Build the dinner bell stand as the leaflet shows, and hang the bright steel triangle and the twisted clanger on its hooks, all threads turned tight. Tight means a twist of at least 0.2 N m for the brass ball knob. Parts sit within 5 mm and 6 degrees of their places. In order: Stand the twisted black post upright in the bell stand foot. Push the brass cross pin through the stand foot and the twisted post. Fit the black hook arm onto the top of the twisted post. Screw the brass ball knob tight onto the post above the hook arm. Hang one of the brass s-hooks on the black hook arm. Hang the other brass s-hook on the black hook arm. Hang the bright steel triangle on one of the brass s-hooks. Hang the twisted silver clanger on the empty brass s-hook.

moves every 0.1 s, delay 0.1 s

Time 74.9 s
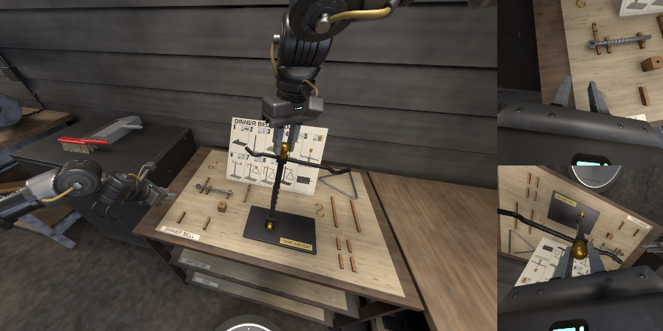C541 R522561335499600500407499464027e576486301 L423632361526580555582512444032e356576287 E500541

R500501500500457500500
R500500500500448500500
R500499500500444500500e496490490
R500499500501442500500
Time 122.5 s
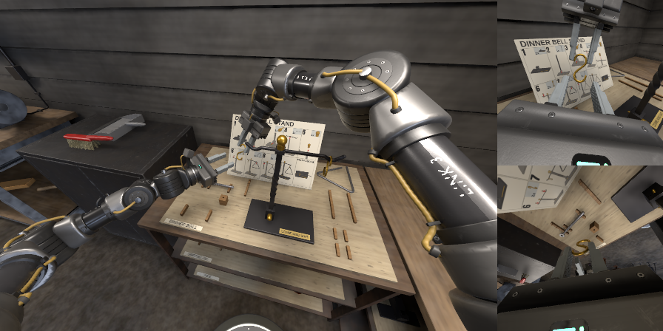C541 R496593384459591493559520422031e552524325 L484598374578507562559521422042e377603297 E500541

hold
R500499499501496500500 L489503494499499503500
R500496497503492500500 L476505487497497507500
R499493494505487499500 L461509480495495510500
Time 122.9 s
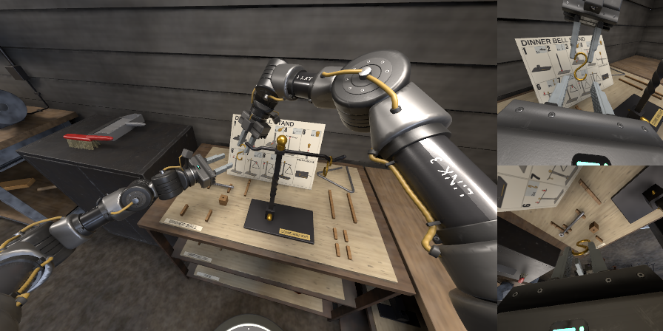C542 R496593384460591492561521424031e551524325 L481599373578509562559522423042e375603296 E500541

R499491492507484499500 L453512475494494513500
R499491492507482499500 L450516472494494514500
R500492492507481499500 L449517472493494515500
R500492493507481499500 L451521472493494515500
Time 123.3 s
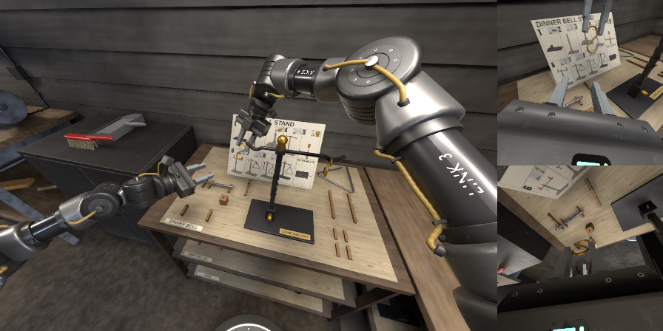C541 R496590381463592492577526441031e552520324 L463604364569527567561527426042e362594286 E500541

R499492492507481499500 L450523471493493516500
R499491492506481499500 L451527470492494516500
R499491491506481500500 L452528470492494516500
R500491492506481500500 L454531471492494516500
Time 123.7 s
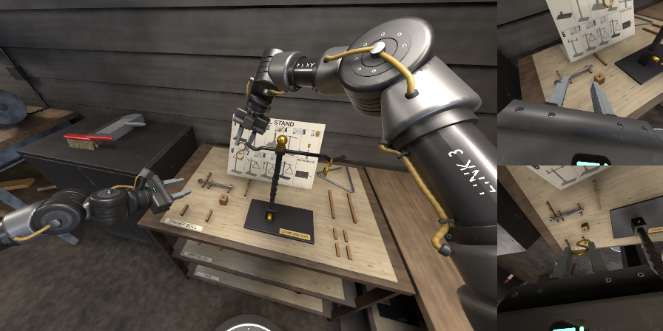C541 R495587378466594491589529466031e551515321 L443613353556546569561533428042e351582274 E500541

R500491492506481500500 L455533470491494516500
R500491491506480499500 L457535470491495516500
R500491491505481499500 L458537471491495515500
R499491491505481499500 L460540470491495515500
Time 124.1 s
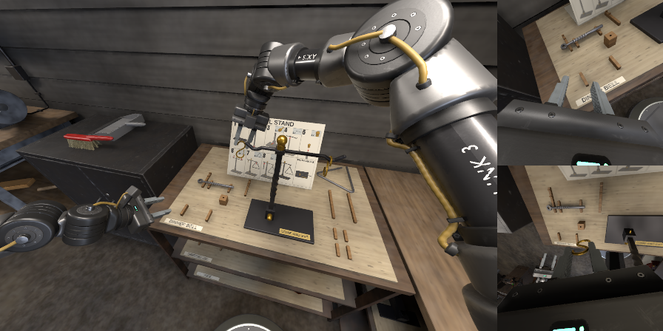C541 R495584375470595490595530493031e550510319 L425626341538564567559538429042e345574263 E500541

R499491491505481500500 L461541471491495515500
R500491490505480500500 L464542471491495515500
R500490490505480500500 L465543472491495515500
R500490490505480499500e496492494 L467546471491496515500
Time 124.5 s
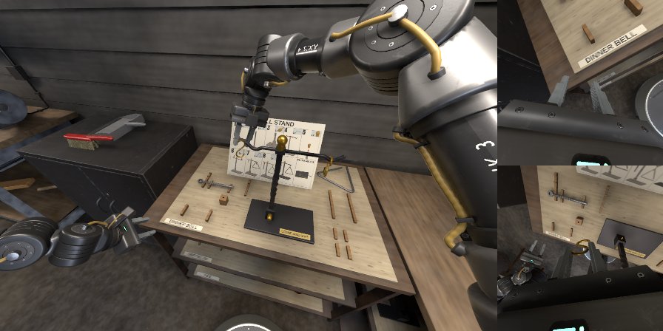C541 R495580371473596489593529521031e549506316 L410643330520577560556542428042e343571257 E500541

R499491490504481499500 L468547472491496515500
R499491490504481500500 L471547473491496514500
R500490490504480500500 L475544475492496512500e503512503
R500490489504480500500 L481535480493497510500e503512504
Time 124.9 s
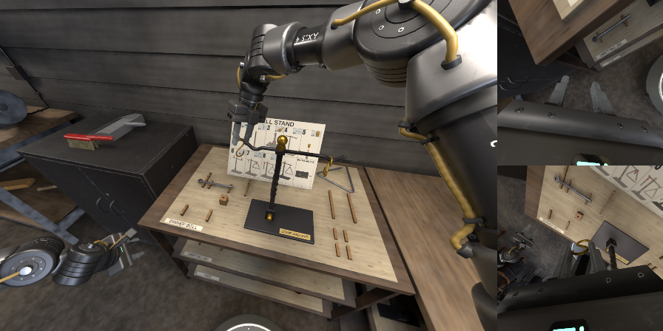C542 R494576367476597489585526546031e548502313 L398661320501586551551544426042e343575255 E500541

R500490488503480500500 L486525486495498508500
R500490488503480500500e497491493 L493514492
R500490488503480500500e497492493
R500490487503480500500e497491492
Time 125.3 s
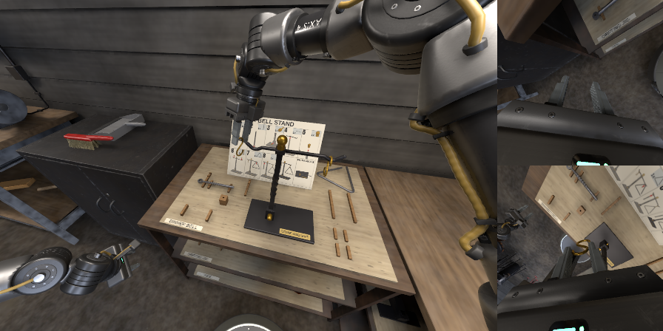C541 R494573363480597487568523569031e546498310 L393670315492588546549544425042e344579256 E500541

R500489487503480500500
R499488486503480500500
R499489486503481500500
R500489486502482500500
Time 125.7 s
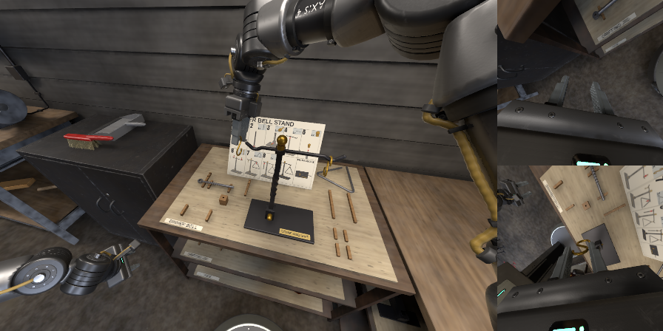C541 R493568358484598486547520586031e545494306 L393670315492588546549544425042e344579256 E500541

R500491487502483500500
R500493490501487500500
R500495493501491500500
R500497496
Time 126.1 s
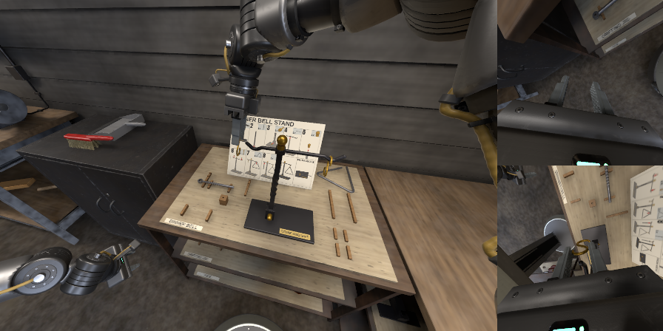C541 R493565353487598486528517594031e544489302 L393670315492588546549544425042e344579256 E500541

hold
hold
hold
R507499498500500501500
R513500495e517496501
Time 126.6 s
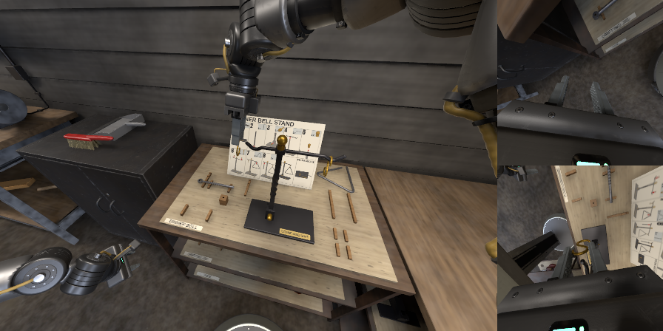C541 R493565352487598486526517595031e544489301 L393670315492588546549544425042e344579256 E500541

R518502494500501501500e521497503
R519505495e519499504
R516507496 L500500500
R513509497
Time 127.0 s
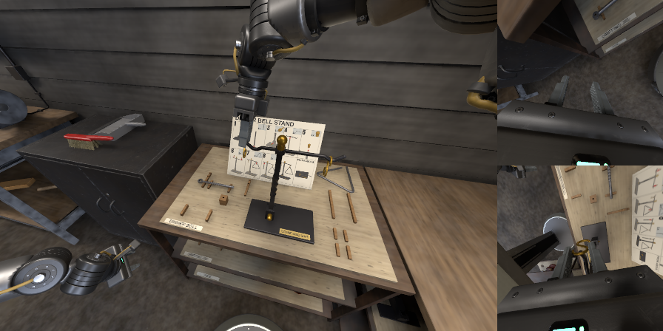C541 R499565350486598486527517595031e551487302 L393670315492588546549544425042e344579256 E500541

R511509497
R510509497e511503505
R508508498
R505507499
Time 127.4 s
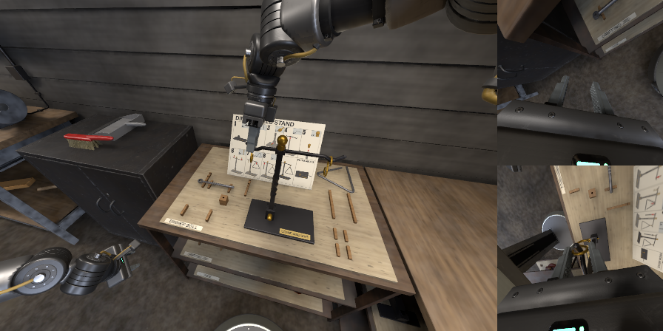C541 R504569349486598486527517595031e556488302 L393670315492588546549544425042e344579256 E500541

R502504500
hold
R500500500
hold
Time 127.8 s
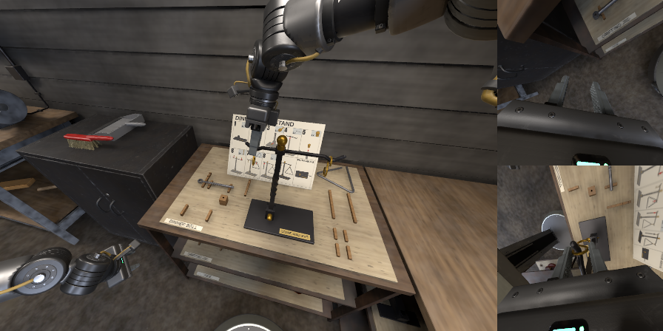C542 R505571349486598486527518595031e557488303 L393670315492588546549544425042e344579256 E500541

hold
R500500500500500500511
hold
hold
hold
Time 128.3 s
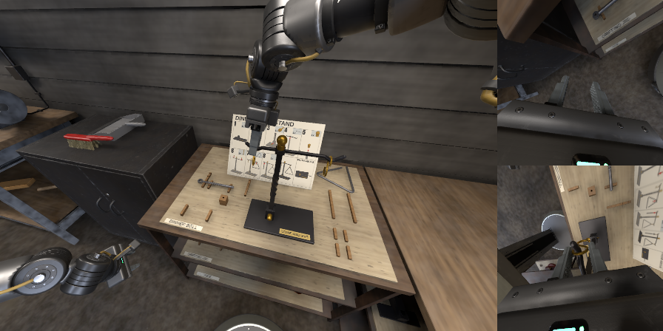C541 R505571349486598486527517595032e557488303 L393670315492588546549544425042e344579256 E500541

hold
hold
hold
hold
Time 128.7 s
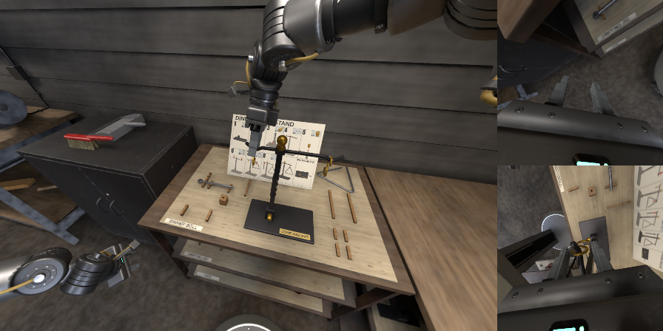C541 R505571349486598486527517595042e557488303 L393670315492588546549544425042e344579256 E500541

R502489501
R504479503
R504474503
R503478502
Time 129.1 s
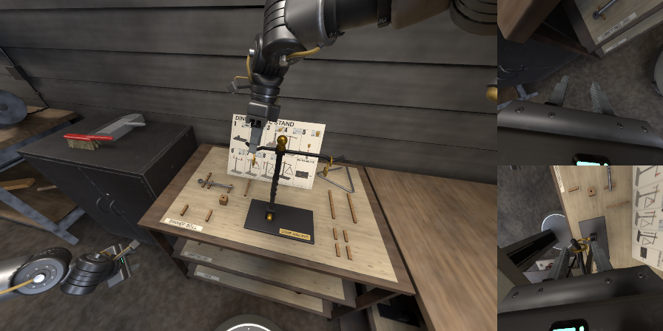C542 R505567349486598486527517595042e557487302 L393670315492588546549544425042e344579256 E500541

R502486502
R501495501
hold
hold
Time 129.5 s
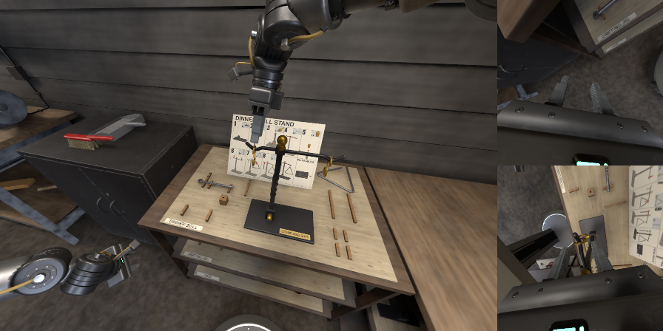C541 R506561350486598486527517595042e556485300 L393670315492588546549544425042e344579256 E500541

B500500502
B500500508
B500500517
B500500526
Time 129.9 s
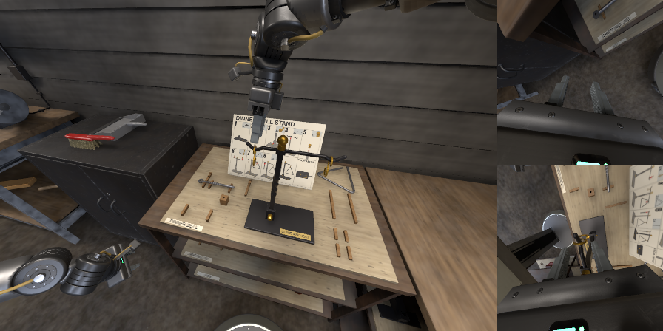C541 R506561350486598486527517595042e556485300 L393670315492588546549544425042e344579256 E500541

R498500500 L499500499 B500500535
B500500543
L499500498500499500500 B500500551
R499499499500499500500 B500500557
